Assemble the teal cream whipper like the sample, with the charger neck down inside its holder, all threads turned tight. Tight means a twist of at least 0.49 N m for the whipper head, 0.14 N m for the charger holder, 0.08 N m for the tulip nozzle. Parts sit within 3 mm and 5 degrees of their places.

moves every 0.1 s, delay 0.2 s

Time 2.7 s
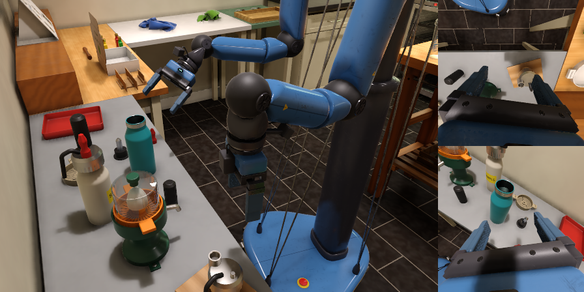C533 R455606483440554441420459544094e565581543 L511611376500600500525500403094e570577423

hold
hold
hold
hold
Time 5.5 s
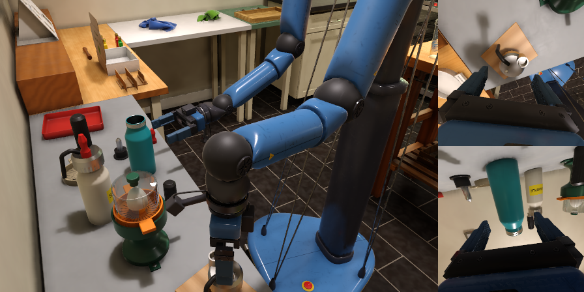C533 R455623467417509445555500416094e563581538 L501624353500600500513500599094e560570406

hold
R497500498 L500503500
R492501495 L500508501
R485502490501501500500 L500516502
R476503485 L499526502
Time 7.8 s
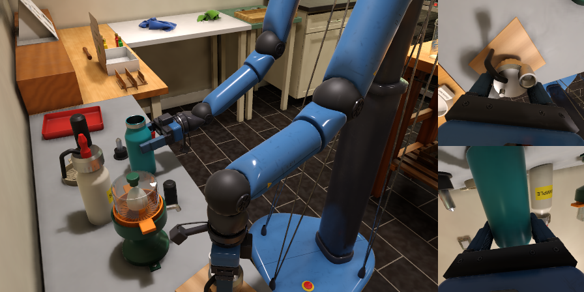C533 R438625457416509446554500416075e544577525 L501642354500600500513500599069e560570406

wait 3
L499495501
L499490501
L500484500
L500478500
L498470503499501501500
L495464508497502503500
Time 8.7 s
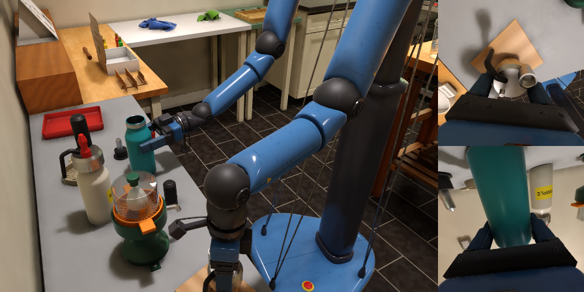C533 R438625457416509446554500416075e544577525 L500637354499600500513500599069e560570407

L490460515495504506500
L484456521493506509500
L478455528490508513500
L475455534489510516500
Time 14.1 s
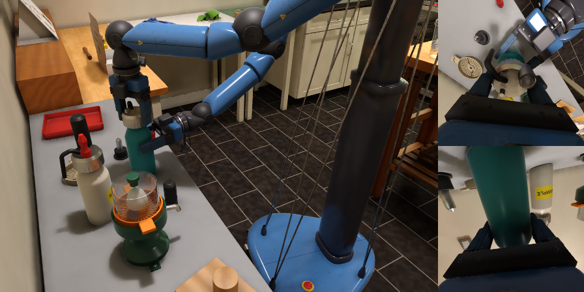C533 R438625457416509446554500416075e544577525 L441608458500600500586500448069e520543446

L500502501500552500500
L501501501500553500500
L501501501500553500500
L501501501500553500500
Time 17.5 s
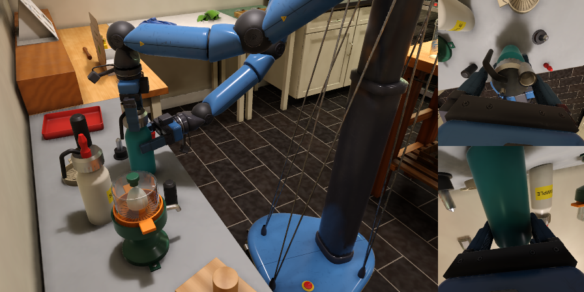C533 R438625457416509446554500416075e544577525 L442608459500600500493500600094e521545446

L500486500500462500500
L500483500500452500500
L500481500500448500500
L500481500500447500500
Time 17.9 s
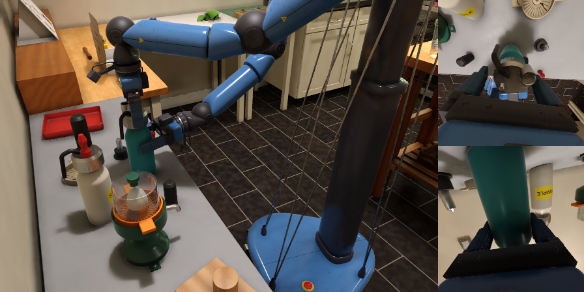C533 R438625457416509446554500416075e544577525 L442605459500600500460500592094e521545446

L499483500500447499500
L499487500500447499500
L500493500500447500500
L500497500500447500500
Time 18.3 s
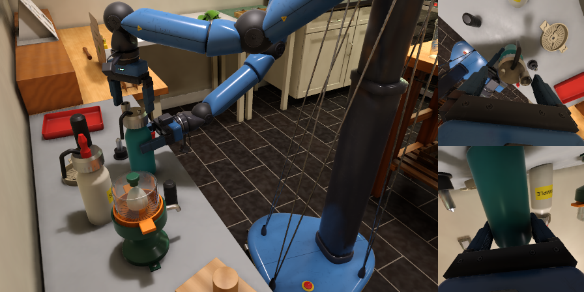C533 R438625457416509446554500416075e544577525 L441596459500600500403500525094e520544446

L500499500500447500500
L500500500500446500500
L501500500500446500500
L501499500501447500500
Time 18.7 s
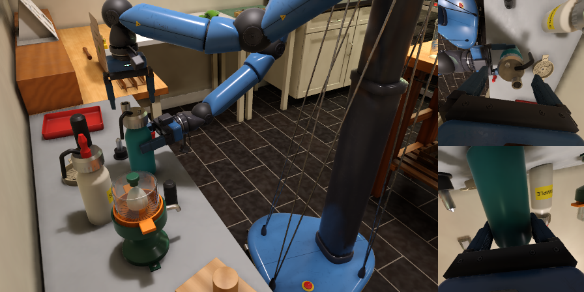C533 R438625457416509446554500416075e544577525 L441595459500600500410500456094e520544446

L500499500501447500500
L500500500500447500500
L500502500500447500500
L500504500500447500500
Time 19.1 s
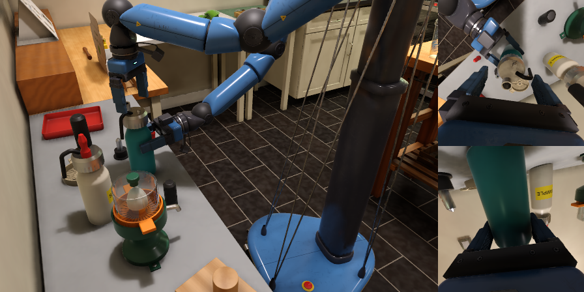C533 R438625457416509446554500416075e544577525 L441595459500600500471500404094e520544446

L501508500500447500500
L500512500501447500500
L500516500501447500500
L500516500500446500500
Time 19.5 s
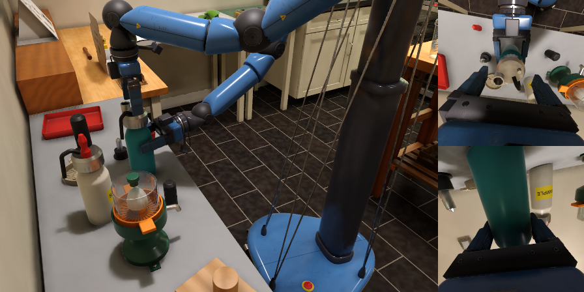C533 R438625457416509446554500416075e544577525 L441597459500600500549500413094e520544446

L501516500500446500500
L500515500500448500500
L500512500500458500500
L500508500500470501460
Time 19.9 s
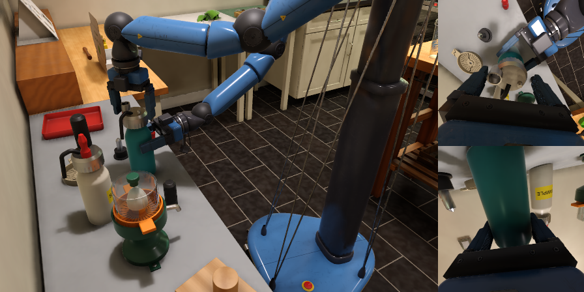C533 R438625457416509446554500416075e544577525 L441604459500600500597500477094e520544446

L500504500500484501460
L501501500500495500460
hold
L500500500500501500460
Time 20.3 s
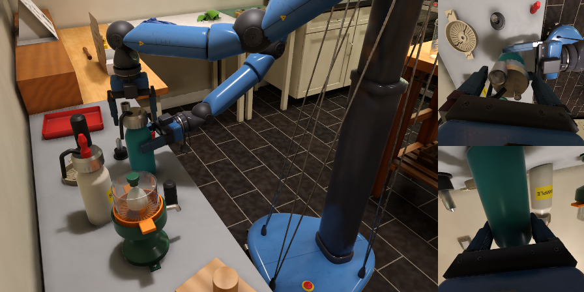C533 R438625457416509446554500416075e544577525 L441608459500600500597500524094e520544446

L501500500500501500460
L501500500500504500490
L501500500500522500490
L501500500500542500490
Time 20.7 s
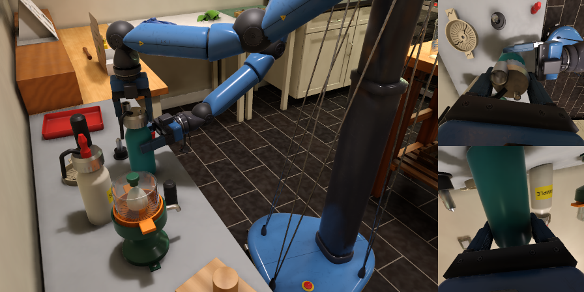C533 R438625457416509446554500416075e544577525 L441608459500600500597500524069e520544446

L501500500500551500500
L500500500500553499500
L500500501500553499500
L501500500500553500500
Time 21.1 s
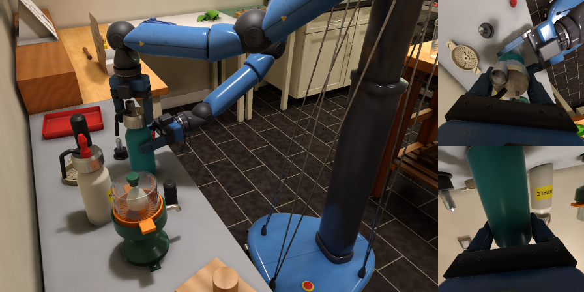C533 R438625457416509446554500416075e544577525 L441608459499600500596501472069e521545446

L501500500500553500500
L501500500500553500500
L501500500500553500500
L501500500500553499500
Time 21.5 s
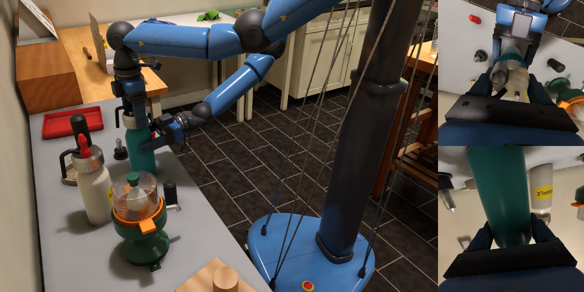C533 R438625457416509446554500416075e544577525 L441608459500600500546500411069e520544446

L501500500500553499500
L501500501500552500500
L501500501500553500500
L501500500500553500500
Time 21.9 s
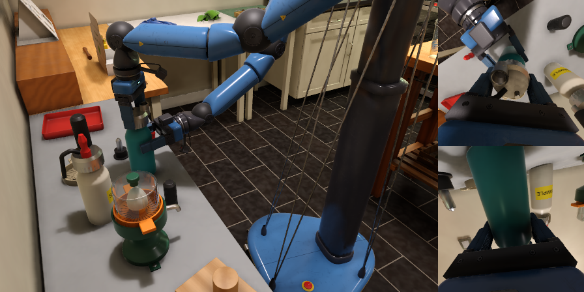C533 R438625457416509446554500416075e544577525 L441609459500600500468500405069e520544446

L501500500500553500500
L501500500500553500500
L501500500500553500500
L501500501500553499500
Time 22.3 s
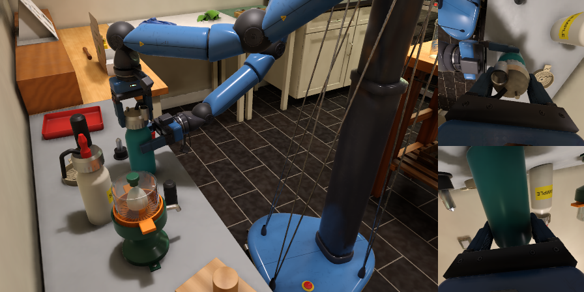C533 R438625457416509446554500416075e544577525 L441609459500600500409500458069e520544446

L500500501500553499500
L501500500500553500500
L501500500500552500500
L501500500500553500500
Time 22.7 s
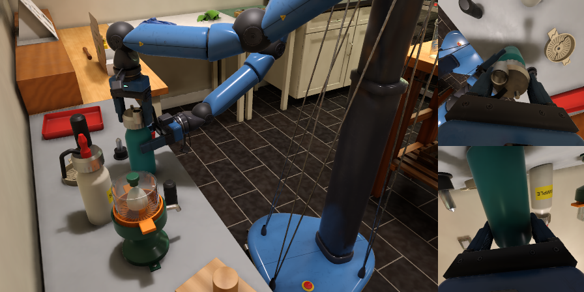C533 R438625457416509446554500416075e544577525 L441609459500600500407500536069e520544446

L501500500500553500500
L501500500500549500525
L501500500500534500500
L501500500500517499500
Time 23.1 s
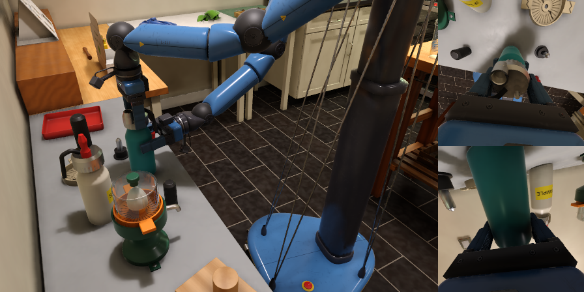C533 R438625457416509446554500416075e544577525 L441609459500600500461500592069e520544446

L501500500500506499500
hold
hold
hold
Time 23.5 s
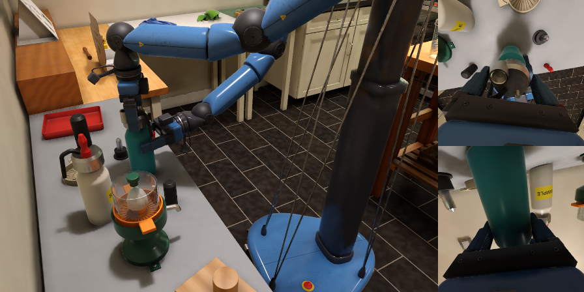C533 R438625457416509446554500416075e544577525 L442609459500600500493500600094e520544446

hold
L500491500
L500483500
L500475500500498500500
L500471500500494500500
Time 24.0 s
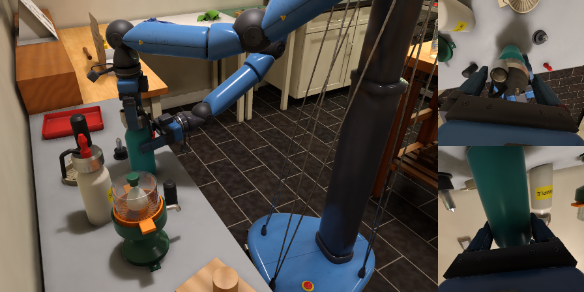C533 R438625457416509446554500416075e544577525 L441606459500600500493500600094e520544446

L500477500500479500500
L500488500500463500500
L500495500500452500500
L500498500500447500500
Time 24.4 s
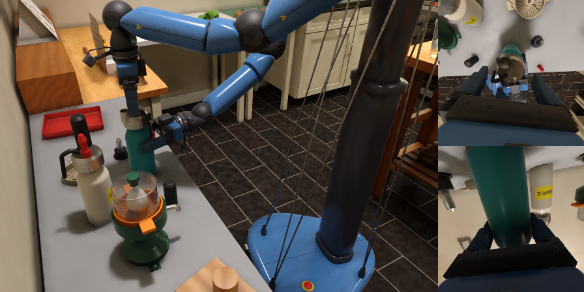C533 R438625457416509446554500416075e544577525 L441596459500600500471500596094e520544446

L500500500500445500500
L501500500500444499500
L501501500500444499500
L500502500500444500500
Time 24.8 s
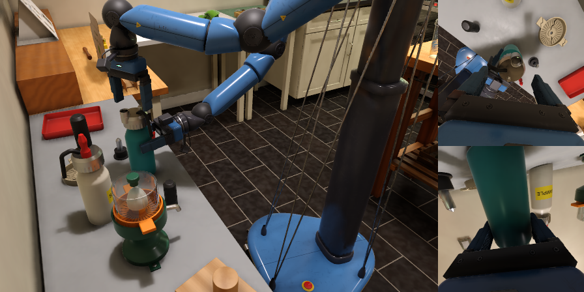C533 R438625457416509446554500416075e544577525 L441596459500600500411500545094e520544446

L500507500500445500500
L500513500500445500500
L500516500500444500500
L500516500500444500500
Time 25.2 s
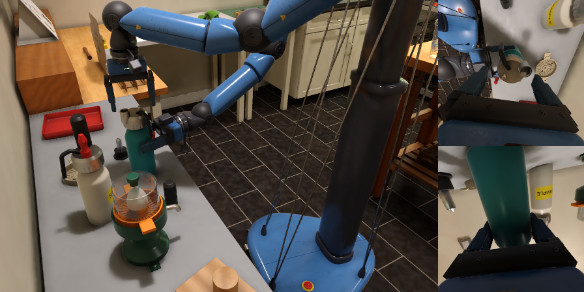C533 R438625457416509446554500416075e544577525 L441599459500600500412500453094e520544446

L500516500500444500500
L500516500500446500500
L500513500500456501500
L501509500500469501460
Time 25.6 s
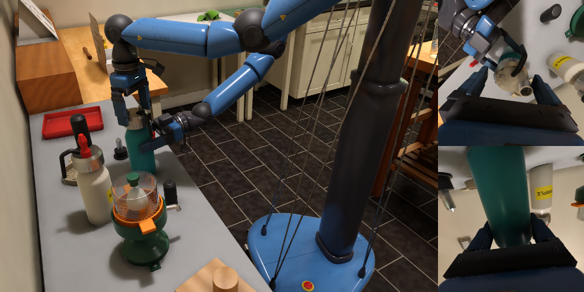C533 R438625457416509446554500416075e544577525 L441605459501600500468500405094e520544446

L501504500500483500460
L500501500500495500460
L500500500500500500460
L500500500500500500460
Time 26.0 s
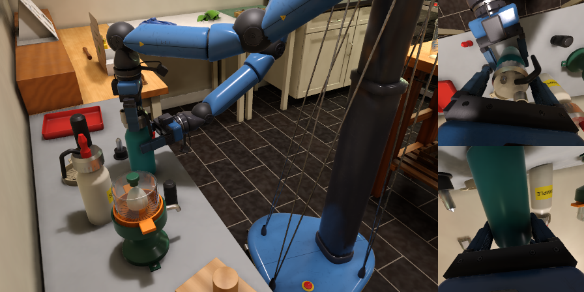C533 R438625457416509446554500416075e544577525 L441609459500600500507500400080e520544446

L500500500500500500490
L500500500501504500490
L500500500501521500490
L500500501500539500500
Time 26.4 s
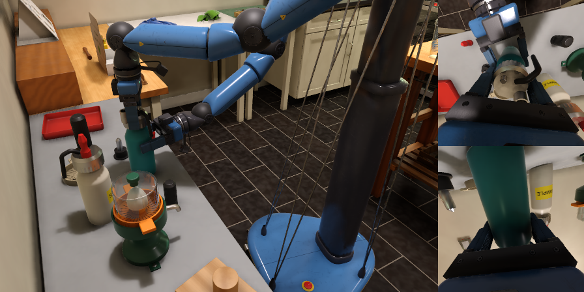C533 R438625457416509446554500416075e544577525 L441609459500600500506500400070e520544446

L500500501500548500500
L500500501500550500500
L501500500500549500500
L501500501500549500500
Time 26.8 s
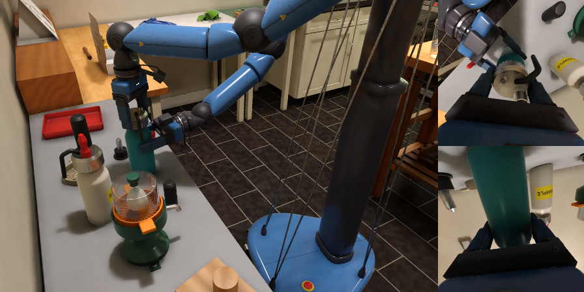C533 R438625457416509446554500416075e544577525 L441609459500600500450500413069e520544446

L501500501500549500500
L501500501500549499500
L501500501500549499500
L501500501500550499500
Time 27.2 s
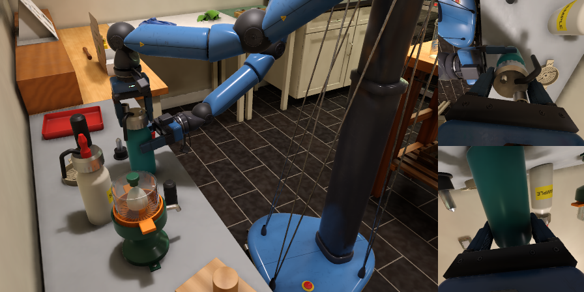C533 R438625457416509446554500416075e544577525 L441609459499600500405499470069e520544446

L501500501500550499500
L501500501500548499500
L502500501500542500500
L502500500500535500500
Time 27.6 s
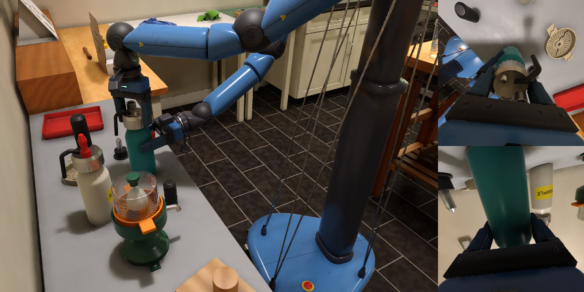C533 R438625457416509446554500416075e544577525 L441609459500600500410500543069e520544446

L502500500500527499500
L501500500500518499500
L502500500500511499500
L502500500
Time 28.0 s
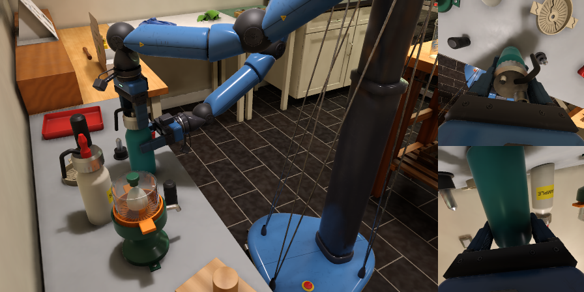C533 R438625457415509448552501415075e544577525 L441609459499600500437499578069e520544446

hold
hold
R500500498500498499519 L502500500500502499524
hold
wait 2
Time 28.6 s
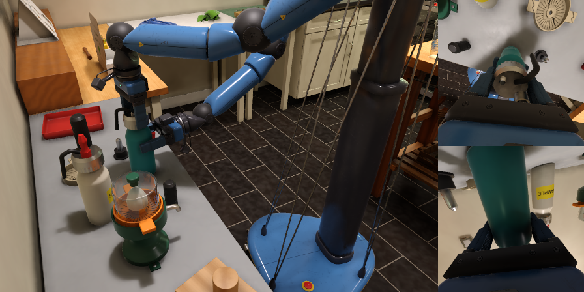C533 R438625457415509448552500415075e544577525 L441609459500600500442500581069e520544446

hold
hold
hold
hold
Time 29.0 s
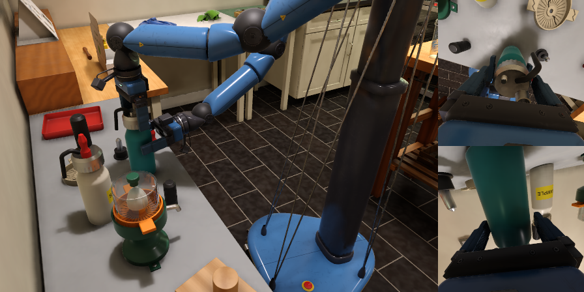C533 R438625457416509447554500416094e544577525 L441609459500600500443500582094e520544446

R502500502 L500498500
R506499504 L500494500
R513498508 L500486500
R520497513 L501478500
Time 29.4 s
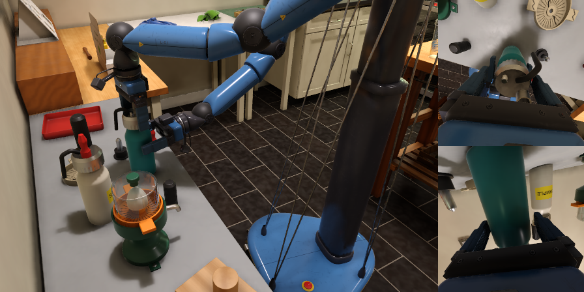C533 R439625457416509446554500416094e544577526 L441609459500600500443500582094e520544446

R525497519504500500500 L502473501500498502500
R525498523509500499500 L504471500501494505500
R520500524516500496500 L508475499502487510500
R511501523524499494500 L511483499505480515500
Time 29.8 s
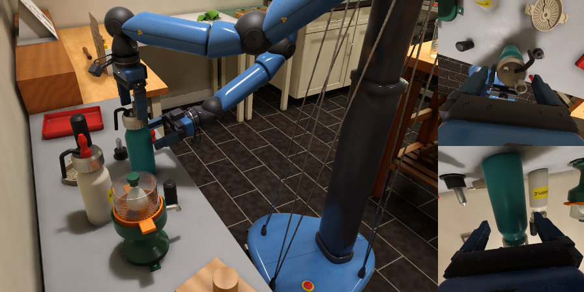C533 R448625464416513447554503416094e555580532 L441599459498600501441498581094e521545446

R504502523529497493460 L514491498508474519500
R497503526535494491460 L516500497513467524500
R493504527539491488460 L519508497519462526500
R489503528540487486500 L520515497524461525500
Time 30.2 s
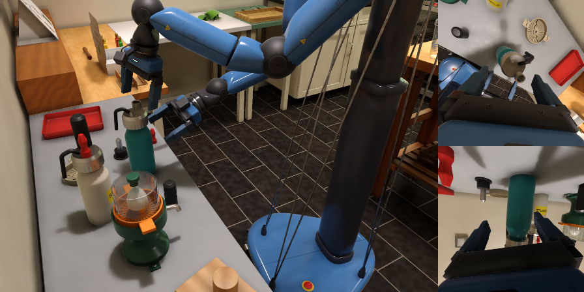C533 R452625474421540454559529424094e565581539 L446592458472596505421474556094e534559444

R487504529539483484500 L518521497528461522500
R486506527535480482460 L515525498533463520500
R486507525531478480500 L511528498536466519500
R488509523527478477500 L507529498539469519500
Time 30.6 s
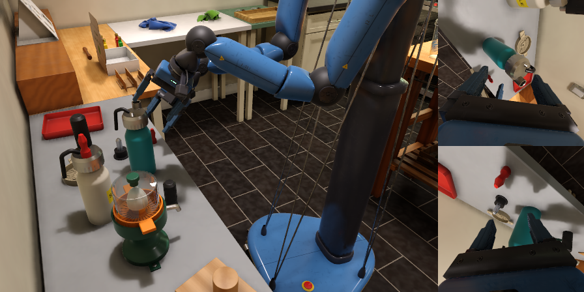C533 R448627487442577473580548465061e557580536 L455599457436576511423437489094e564576439

R490509520522479476500 L505529499540474519500
R494508515515483478500 L503526500538480518500
R497506512511487482500 L501524500536484517500
R499504509507491487500 L500519500530489514500
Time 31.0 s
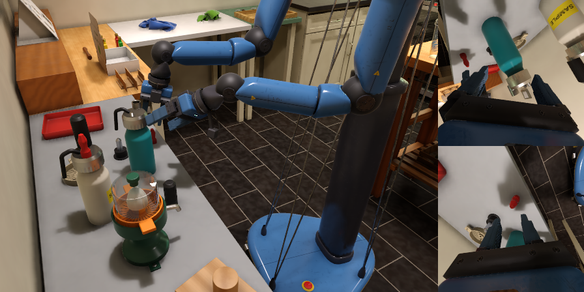C533 R443631496478597491597523508042e534574528 L457611456413548514459447426094e586580436

R499502505504495492500 L500513501521494510500
R500502502502497496500 L499509500516496508500
R500501501501497497500 L499508501515497507500
R500501502501498497500 L500509501514498506500
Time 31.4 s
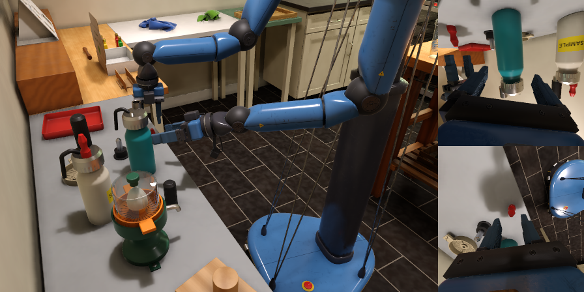C533 R443633499496600499598504521042e521568525 L457618456404525515479476405094e589581435

R499500501501499498500 L500508501513498506500
L499507500512498506500
L499504500508499504500
hold
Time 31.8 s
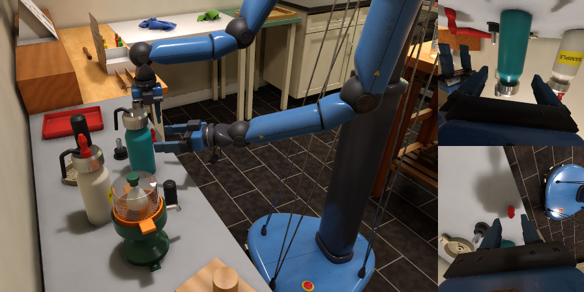C533 R443633500500600500597500524042e519566524 L457622457402512515484495401094e586580436

hold
R501505500 L495501501500500500500
R501511500 L487502502
R500518500 L477502504
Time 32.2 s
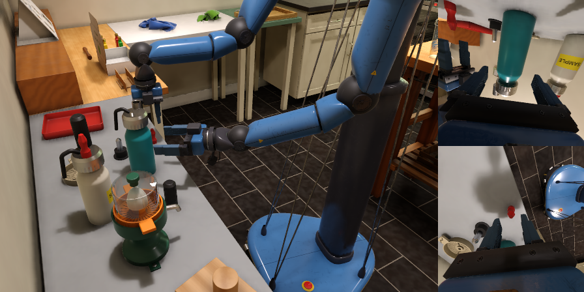C533 R443633500500600500597500524042e519566524 L456623457402509515484500401094e584580436

R499524500 L469503506
R499526500 L467503506
R499522500500500500460 L471503504500500499460
R501515500500500500460 L480502502500500499460
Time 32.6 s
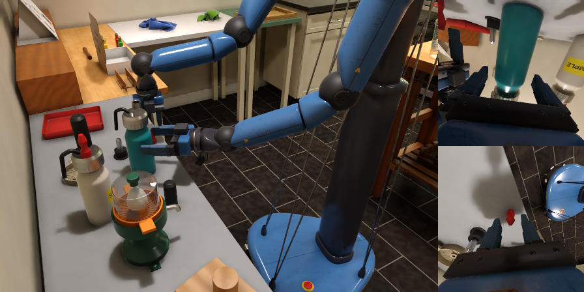C533 R443642500500600500597500524042e517565524 L445624459402509516484500401094e573579438

R501507500500500500460 L490500501500500500460
R501502500500500501462 L497499501
hold
L501500500500500500460
